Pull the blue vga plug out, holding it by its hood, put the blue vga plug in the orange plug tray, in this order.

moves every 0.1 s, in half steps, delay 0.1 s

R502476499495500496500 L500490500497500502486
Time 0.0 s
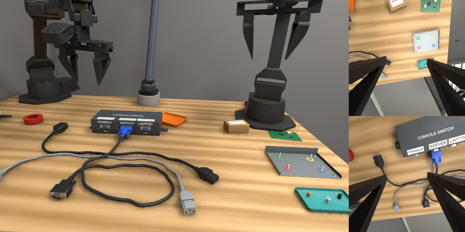C522 R440539398499600502598502481066 L548516373501600502598499480066

R488476501 L485498503
R467476506 L464510508498498501500
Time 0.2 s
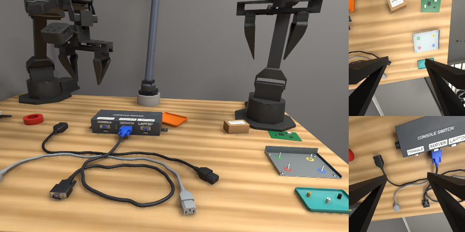C522 R439539398499600502598502481066 L548516373501600502598499479055

R435474512 L432526519500496503500
R403466515 L402542531500496503500
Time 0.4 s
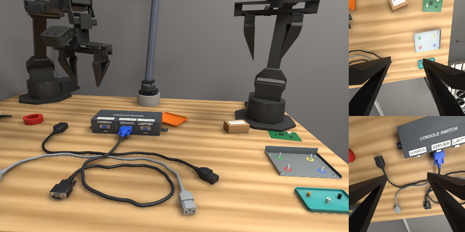C522 R438541399498600503598503481066 L546517373501600501598500481052

R390466518 L380544535498496504500
R394470517 L364538533496496505500
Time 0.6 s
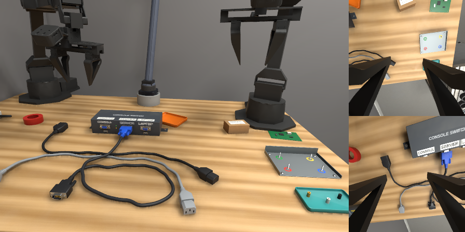C522 R430540401498600502598502481066 L538521376500600501599500483052

R414472515 L361536533496494505500
R438474513 L361538533495494506500
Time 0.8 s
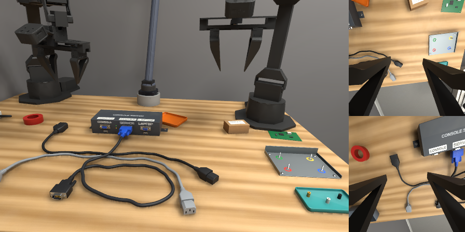C522 R422540402498600502598502480066 L528525379500600501599500485052

R460476509 L361540533493494507500
R476476505 L364542533493494507500
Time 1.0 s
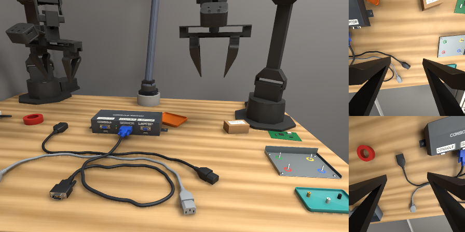C522 R417539403498600502598502480066 L517529381499600501599501487052

L364542531495494506500
L364538531495494506500
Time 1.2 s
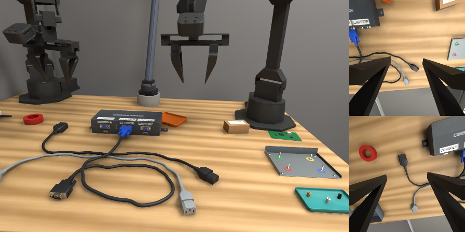C522 R415540404498600502598502480066 L507534384499600500599501490052

L364536531495492506500
L365534535493492507500
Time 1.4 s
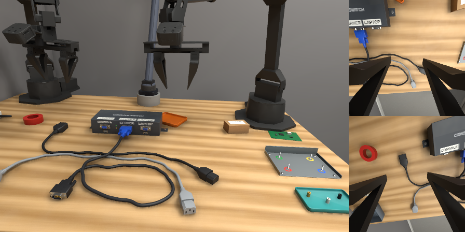C522 R415540404498600502598502480066 L496538387498600500600502492052

L365538535493494507500
L366546532496494508500
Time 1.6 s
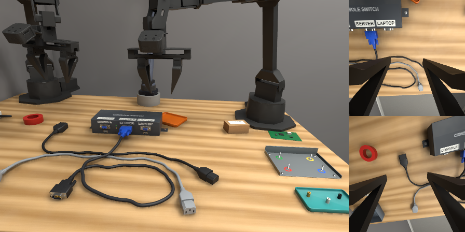C522 R415540404498600502598502480066 L486543390498600499600502495052

L376558530496494508500
L393570525496494508500
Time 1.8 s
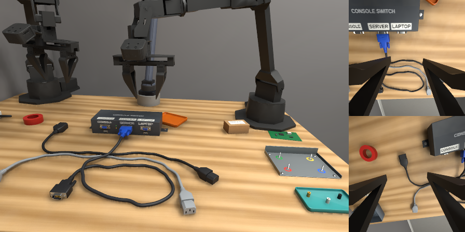C522 R415540404498600502598502480066 L476548393497600498600503496052

L419574521496494505500
L450570516
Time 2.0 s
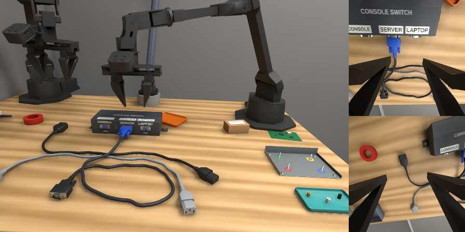C522 R415540404498600502598502480066 L469555395497600498600503498052

L473550510498496504500
L485524503
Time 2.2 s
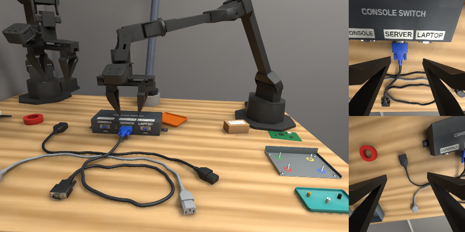C522 R415540404498600502598502480066 L465562397497600497600503499052

hold
hold
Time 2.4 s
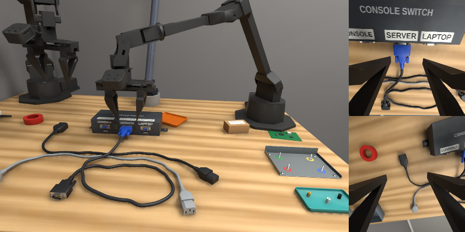C522 R415540404498600502598502480066 L464564397496600497600504500052

hold
L487498507501498504500
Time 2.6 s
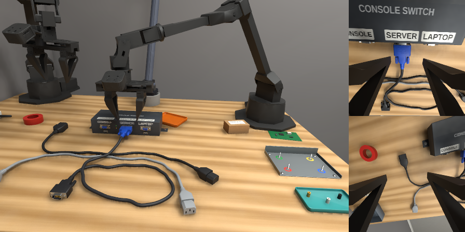C522 R415540404498600502598502480066 L464565397496600497600504501052

L479506508503498505500
L480518507508498504500
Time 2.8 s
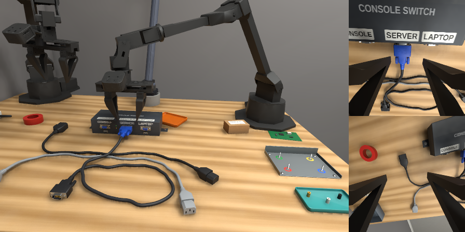C522 R415540404498600502598502480066 L464565397496600497600504501052

L484524502510498503500
L489524498508498504500
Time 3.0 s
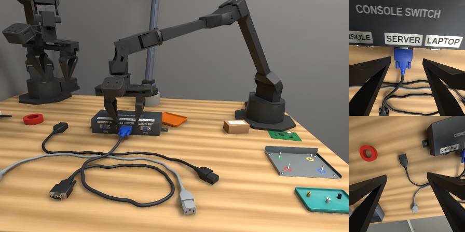C522 R415540404498600502598502480066 L463569398497600500600503502052

L493518493
L494508492
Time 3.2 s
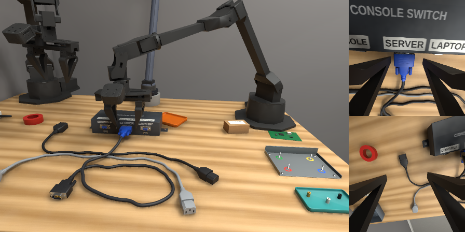C522 R415540404498600502598502480066 L463572398497600503600503502052

hold
hold
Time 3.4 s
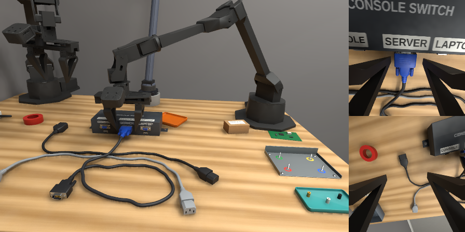C522 R415540404498600502598502480066 L463573398496600503600504503052

hold
L498490497500500503460
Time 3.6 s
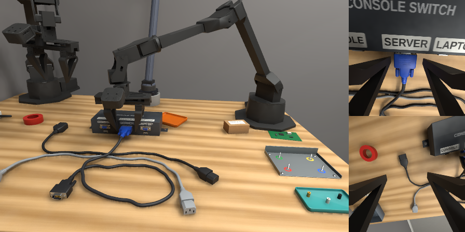C522 R415540404498600502598502480066 L463573398496600503600504503052

L498490497500500503460
L498490497500500503460
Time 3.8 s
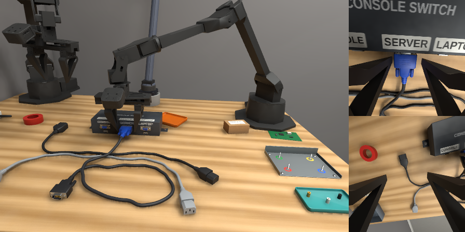C522 R415540404498600502598502480066 L463573398496600503600504503043

L498490497500500503461
hold
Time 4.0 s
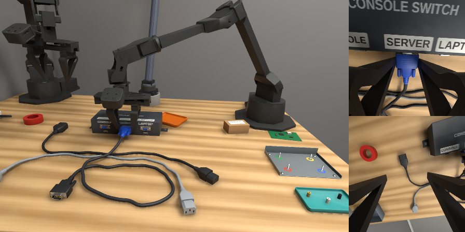C522 R415540404498600502598502480066 L462573398495600503600505503033

hold
L503488490
L504478460497494502500
L508468428491488504500
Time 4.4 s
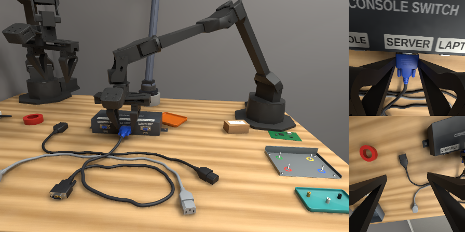C522 R415540404498600502598502480066 L462573398495600503600505503033

L511464406489478505500
L514460389486470508500
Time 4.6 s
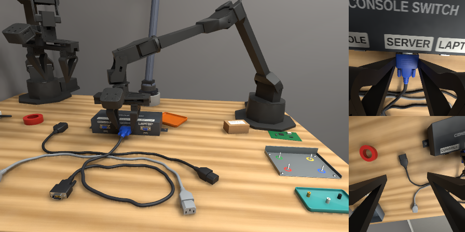C522 R415540404498600502598502480066 L462573398496600503600504503033

L515460384485482510500
L515458381484498512500
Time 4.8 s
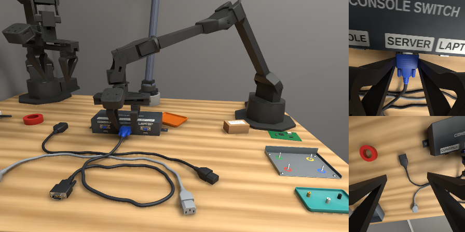C522 R415540404498600502598502480066 L462573398497600504600503507033

L516458378484488512500
L518458374484470512500
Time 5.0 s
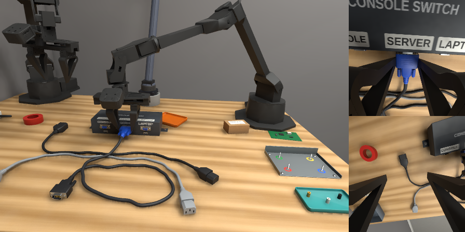C522 R415540404498600502598502480066 L462573398497600503600503501033

L520458370484474512500
L521456367484490512500
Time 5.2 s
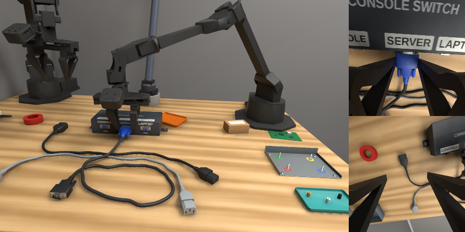C522 R415540404498600502598502480066 L462573397497600503600503505033

L521456364484490512500
L521456362484478512500
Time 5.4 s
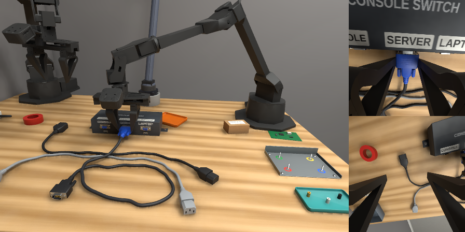C522 R415540404498600502598502480066 L462573397497600503600503501033

hold
L517464414
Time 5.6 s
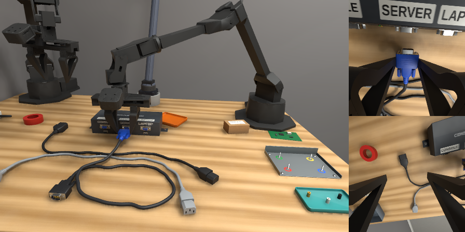C522 R415540404498600502598502480066 L464572386495600499600505507033

hold
hold
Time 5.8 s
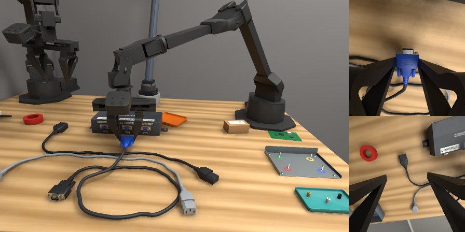C522 R415540404498600502598502480066 L467572379495600497599505513033

hold
L487470495496498508500
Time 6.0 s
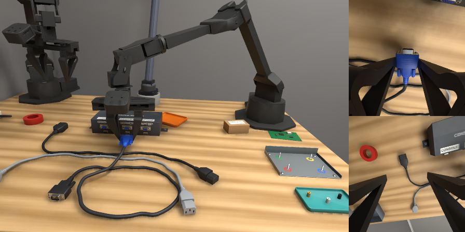C522 R415540404498600502598502480066 L467572380495600497599505512033

L488470494
L503468498
L525464504496498505500
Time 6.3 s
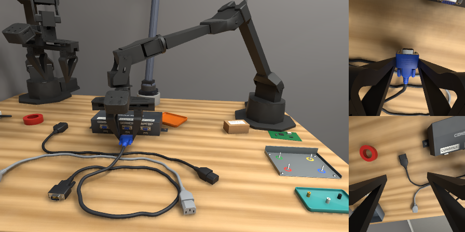C522 R415540404498600502598502480066 L466572380495600497599506512033

L556454516
L581442528
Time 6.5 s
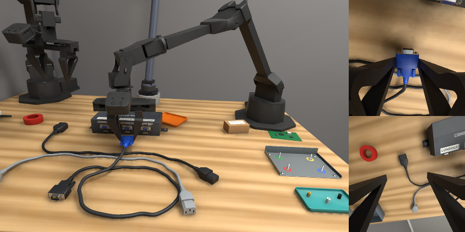C522 R415540404498600502598502480066 L468573381495600498599505512033

L597436539495498506500
L602438550
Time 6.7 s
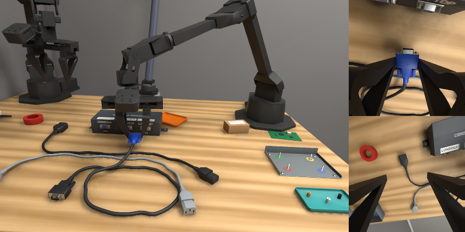C522 R415540404498600502598502480066 L473571384496600498599505512033

L595448567496498505500
L583458585496496505500
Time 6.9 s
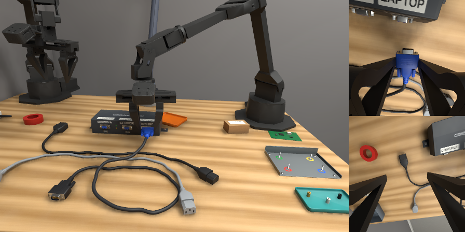C522 R415540404498600502598502480066 L482568388496600497599505512033

L558468606
L533476619496498505500
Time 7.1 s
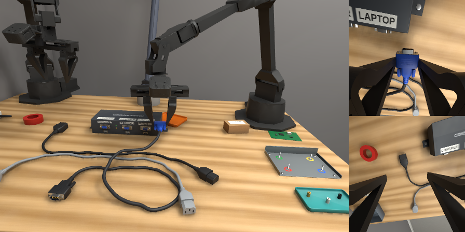C522 R415540404498600502598502480066 L489566394496600497599505514033

L514482626
L500490628496498505500
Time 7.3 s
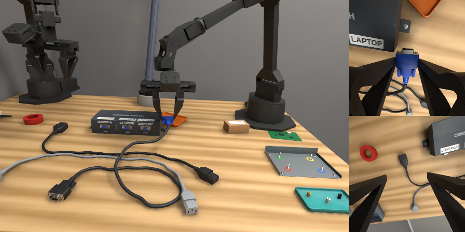C522 R415540404498600502598502480066 L493565403496600497599505515033

L494500625498500504500
L492514619498500501500
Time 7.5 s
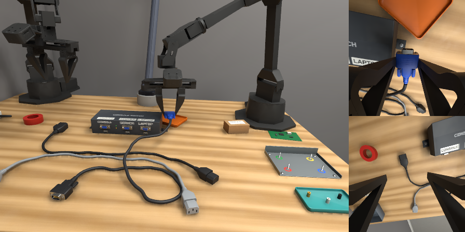C522 R415540404498600502598502480066 L494565413496600497599505516033

L492518599498500501500
L494520578
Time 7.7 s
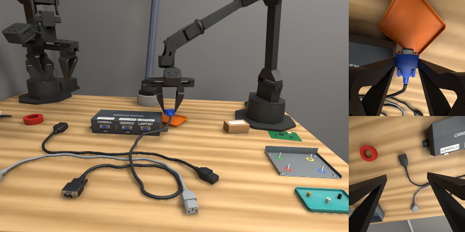C522 R415540404498600502598502480066 L493567423496600496599504516033

L497516547
L497510524
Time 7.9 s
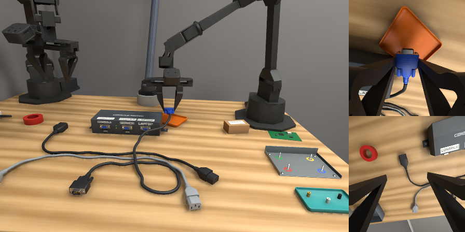C522 R415540404498600502598502480066 L493569431496600496599504517033

hold
hold
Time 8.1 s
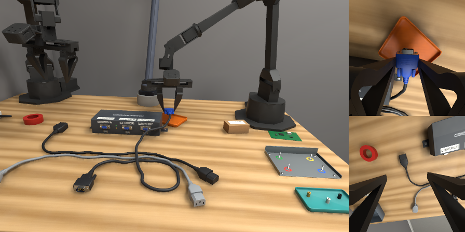C522 R415540404498600502598502480066 L493570433496600496599504516033

hold
L497496507
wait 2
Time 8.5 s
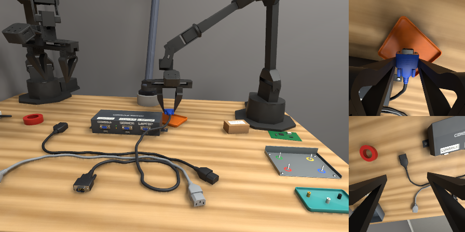C522 R415540404498600502598502480066 L493570433496600496598504517033

L498510511501500502500
L500522514502498503500
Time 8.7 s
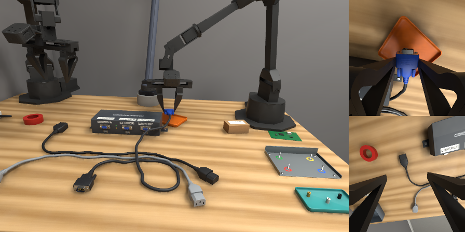C522 R415540404498600502598502480066 L493571433496600496598504517033

L501530512
L502528506504500502500
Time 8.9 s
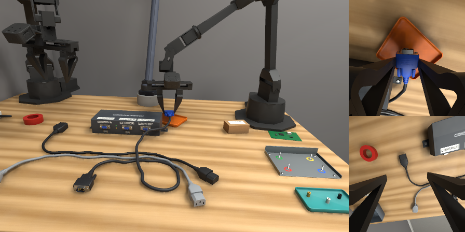C522 R415540404498600502598502480066 L493573433496600496598505517033

L500520503
hold
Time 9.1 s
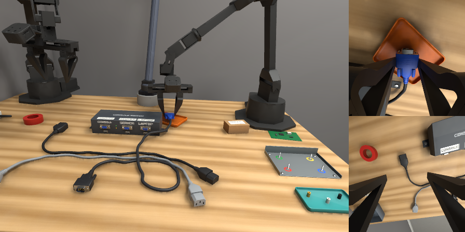C522 R415540404498600502598502480066 L493575434496600497598505517033

hold
hold
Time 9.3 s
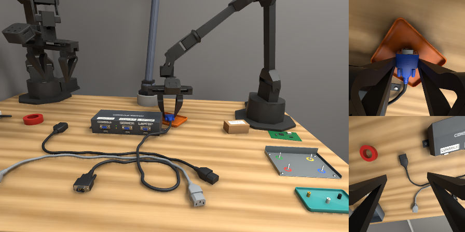C522 R415540404498600502598502480066 L493576434496600497598504517033

L498490501500500503511
L498484501500500503521
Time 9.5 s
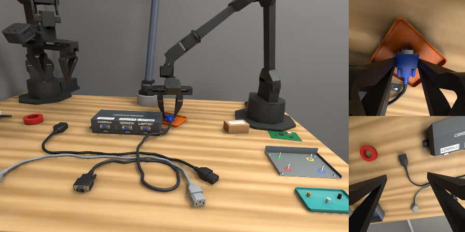C522 R415540404498600502598502480066 L493576434496600497598504517033

hold
hold
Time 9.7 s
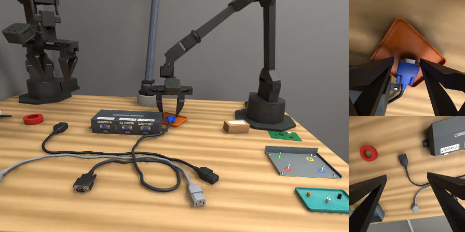C522 R415540404498600502598502480066 L494577434497600497598504517047

L496482501
L493478500
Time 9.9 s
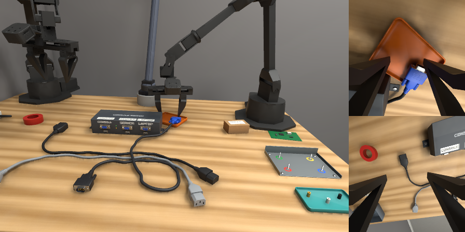C522 R415540404498600502598502480066 L494577434497600497598503517054

L487462499500500507500
L480440497500500510500
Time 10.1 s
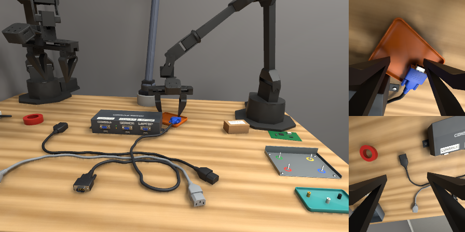C522 R415540404498600502598502480066 L494576434498600497598503517054

L476414497499500513500
L477394499
